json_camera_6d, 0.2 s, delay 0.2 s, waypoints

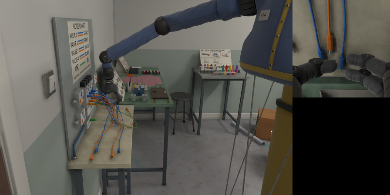R -250 52 1654, 4 88 47, -100 0 9, 14, tips 0 -19 159, 15 17 160, -15 17 160. Base. Camera 606, 1 -95 -32
{"arm": {"position": [-0.250, 0.052, 1.654], "rotation": [-0.078, 0.474, -0.877, -0.996, 0.002, 0.090], "gripper": 0.014, "thumb": [0.000, -0.019, 0.159], "index": [0.015, 0.017, 0.160], "middle": [-0.015, 0.017, 0.160]}, "base": [0.000, 0.000, 0.000]}

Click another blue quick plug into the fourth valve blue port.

{"arm": {"position": [-0.251, 0.059, 1.660], "rotation": [-0.079, 0.475, -0.876, -0.996, -0.001, 0.089], "gripper": 0.015, "thumb": [0.000, -0.019, 0.159], "index": [0.015, 0.017, 0.159], "middle": [-0.015, 0.017, 0.160]}, "base": [0.000, 0.000, 0.000]}
